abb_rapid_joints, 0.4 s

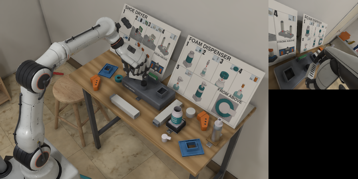R joints -10 15 85 -62 86 58, 671 -14 947, -1 1 -100, 44 -90 -1, 42, tips 22 24 176, 21 109 178, 9 64 89, -15 61 79, -31 59 72. Torso joints 324. Base. Camera -96 -792 1966, 48 50 -72, 70 -72 -3
MoveAbsJ [-10.1,15.3,85.1,-61.9,85.9,58.3], vmax, fine, tool0;
g_MoveTo 41.6;
Set_thumb [21.9,23.6,176.2];
Set_index [21.4,109.0,177.9];
Set_middle [9.0,63.9,89.3];
Set_ring [-14.7,61.1,79.5];
Set_little [-31.4,59.5,72.4];
Set_torso [324.5];
Set_base [0.0,0.0,0.0];

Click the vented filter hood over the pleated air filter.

MoveAbsJ [-8.1,31.5,62.5,-69.8,103.8,58.2], vmax, fine, tool0;
g_MoveTo 26.3;
Set_thumb [23.5,47.6,172.2];
Set_index [23.7,86.3,174.0];
Set_middle [9.0,63.9,89.2];
Set_ring [-15.1,61.6,79.0];
Set_little [-30.7,59.4,72.5];
Set_base [-0.1,-0.1,0.0];
